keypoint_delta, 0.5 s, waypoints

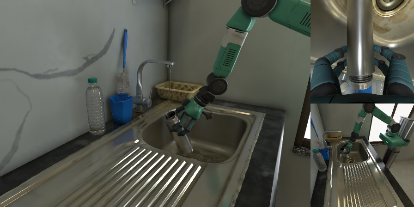R 88 409 861, -58 80 16, -1 19 -98, 57, tips 19 -41 146, 18 32 146, -18 31 146, -18 -39 146. Camera 1191, 0 33 94, 100 0 0

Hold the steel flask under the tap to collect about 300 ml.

R500498500501503485501498514t500528493i502458482m502459483r502547482
